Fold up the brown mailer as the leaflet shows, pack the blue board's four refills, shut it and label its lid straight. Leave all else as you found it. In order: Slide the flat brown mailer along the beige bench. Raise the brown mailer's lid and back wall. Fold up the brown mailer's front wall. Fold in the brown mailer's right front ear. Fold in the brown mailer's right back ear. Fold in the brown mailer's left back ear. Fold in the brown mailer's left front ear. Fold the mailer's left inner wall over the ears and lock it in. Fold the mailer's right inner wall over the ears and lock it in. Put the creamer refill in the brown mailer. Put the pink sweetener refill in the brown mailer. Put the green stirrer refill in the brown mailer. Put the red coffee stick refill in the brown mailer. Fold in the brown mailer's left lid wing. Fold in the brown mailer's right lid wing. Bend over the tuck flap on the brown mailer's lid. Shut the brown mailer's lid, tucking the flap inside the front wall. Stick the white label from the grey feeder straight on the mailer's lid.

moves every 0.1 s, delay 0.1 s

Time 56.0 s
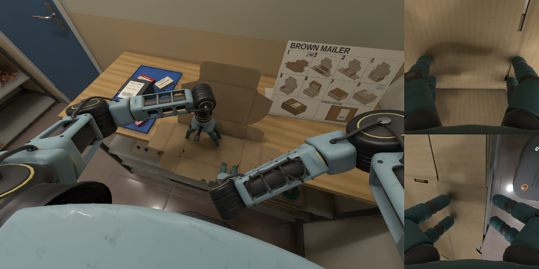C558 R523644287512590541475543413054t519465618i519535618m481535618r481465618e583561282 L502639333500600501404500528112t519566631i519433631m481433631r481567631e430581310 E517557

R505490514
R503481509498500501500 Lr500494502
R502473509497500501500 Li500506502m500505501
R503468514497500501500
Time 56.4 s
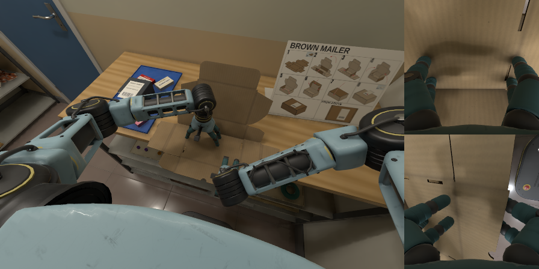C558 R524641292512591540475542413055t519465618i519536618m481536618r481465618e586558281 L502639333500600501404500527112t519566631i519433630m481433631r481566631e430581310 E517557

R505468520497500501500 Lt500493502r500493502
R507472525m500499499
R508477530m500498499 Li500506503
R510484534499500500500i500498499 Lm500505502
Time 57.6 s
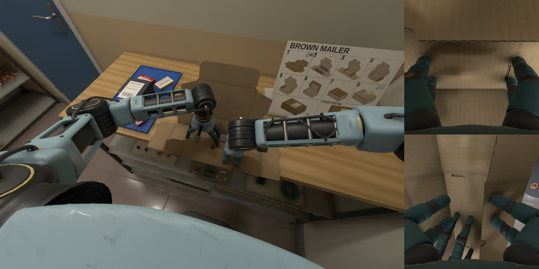C558 R531630316510593535475536410053t519465618i519534617m481535618r481465618e593549278 L502639333500600501404500527112t519566631i519434631m481434631r481566631e430581311 E517557

Ri500502501
Li500508503
hold
hold
Ri500503502 Lr500494503
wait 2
R501500500 Lt500492503
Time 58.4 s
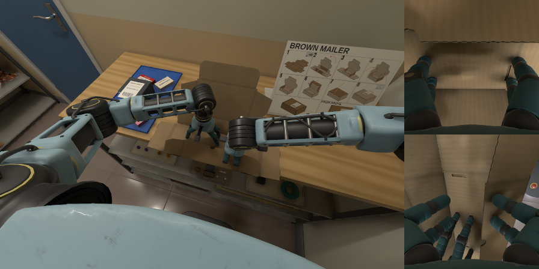C558 R531630316509593535475536410054t519465618i519535617m481536618r481465618e594549278 L503639333500600501404500527112t518566631i519434631m481434631r481566631e430581311 E517557

R499496492t500497502i500506504m500500501r500497502 Li500508503
R497493479501503499500i500506504m500501502e500494500
R497492467500505500500t500496506i500508509m500505509r500494508e501494499 Lr500493502
R503497460499510500500t500496507i500503507m500506510e504497498 Lt500492502
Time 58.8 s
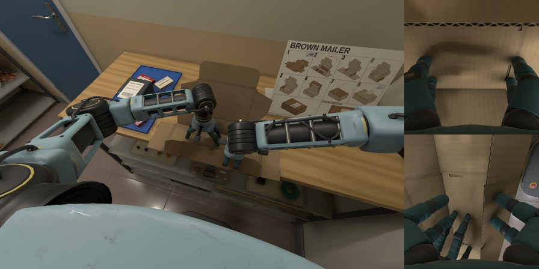C558 R530628311510593535474537411062t519462620i519540621m481536619r481462620e594548277 L502639333500600501404500527112t519566631i519434631m481434631r481566631e430581310 E517557

R512503460497516501500t500497506i500501506m500507511r500496507 Li500509503
R521508465495522502500t500498507i500501506m500507510r500496507
R527510471494527504500t500495505i500504504m500506505r500495505 Lm500506502
R531510476493532505500t500495504m500503501r500496503
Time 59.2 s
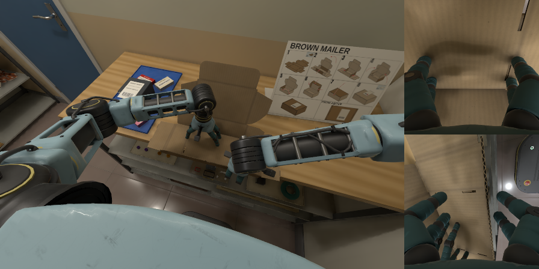C558 R535629298515594530455533417071t519457629i519544630m481545632r481456629e597549276 L502639333500600501404500527112t519566631i519434631m481434631r481566631e430581310 E517557

R533510479492534506500t500494501i500505501m500504499r500495501
R532509481493535506500
R529509481494535507500t500495500i500505500m500505499r500495500
R527509481495536507500 Lt499493503
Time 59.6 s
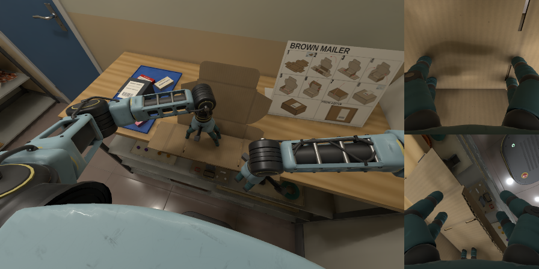C558 R546632289517598515422522441083t519451631i519549631m481549632r481451631e606553268 L502639333500600501404500527112t519566631i519434631m481434631r481566631e429581310 E517557

R524509480495536508500t500495500i500505500m500505499r500494500
R521509480496535508500i500504500m500504500e523504469 Li500509503
R516508480497535508500t500495500i500506500m500506500r500494500e520506469
R511507479499535508500e518505469
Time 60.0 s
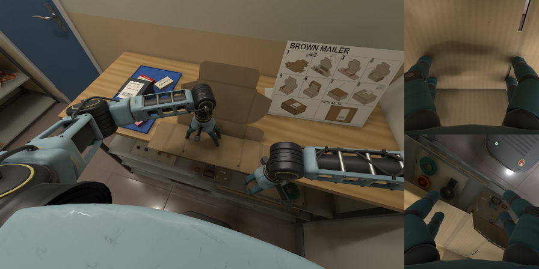C558 R555635282510599503403511480093t519445631i519554631m481554631r481445631e616556257 L502639333500600501404500527112t518566631i519434631m481434631r481566631e429581310 E517557

R507506480500535507500 Lt500492503
R504505483500529506500
R503503488500522505500
R501502493499513503500
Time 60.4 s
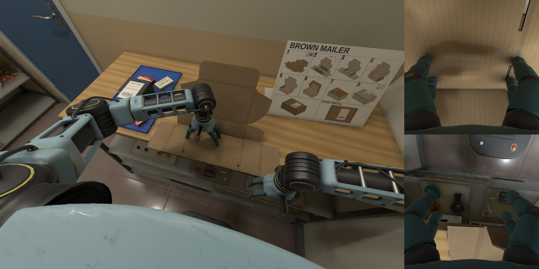C558 R557637275502600501402502520100t519442631i519558631m481558631r481442631e622558247 L502639333500600501404500527112t518566631i519434631m481434631r481566631e429581310 E517557

hold
hold
Lr500492503
hold
hold
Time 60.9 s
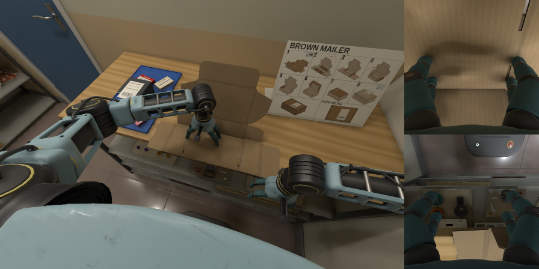C558 R557637274500600500404500528100t519442631i519558631m481558631r481442631e623558243 L502639333500600501404500527112t518566631i519434631m481434631r481566631e429581310 E517557

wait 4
R502499508t500496500i500504500m500504500r500496500
R504497517t500494500i500506500m500505500r500494500
R506495529t500493500i500507500m500507500r500493500
R506493538
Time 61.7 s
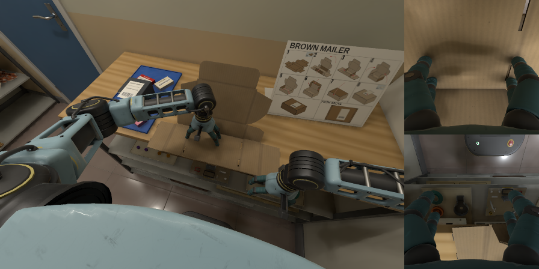C558 R558637277500600500404500528109t519437631i519562631m481562631r481438631e623558244 L502639333500600501404500527112t518566631i519434631m481434631r481566631e429581310 E517557

R501493544m500503500
R494494545
R488495545 Lm500505502
R484497544501500500500e479497533 Lt500491503
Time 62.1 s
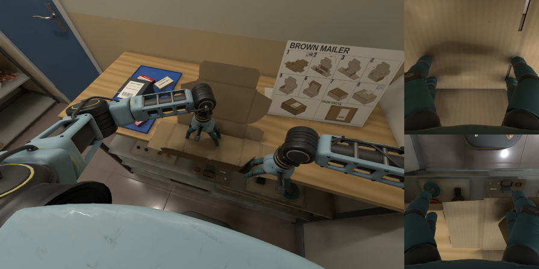C558 R558634292500600499404500527112t519434631i519566631m481565632r481434631e619557251 L502639333500600501404500527112t518566631i519434631m481434631r481566631e429581310 E517557

R479499539m500503499
R473501531 Lr500492502
R468505518i500503499m500501500
R467509505i500504498 Lt500492502
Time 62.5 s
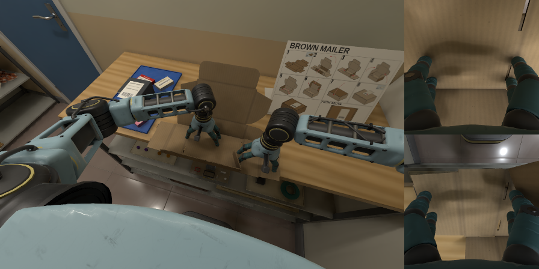C558 R550634305500600500404500527112t519434631i519563632m481567631r481434631e611557263 L502639333500600501404500527112t519566631i519434631m481434631r481566631e429581310 E517557

R474510496i500505498m500499500
R483508494
Ri500504499
R498502498 Lt500492503r500493503
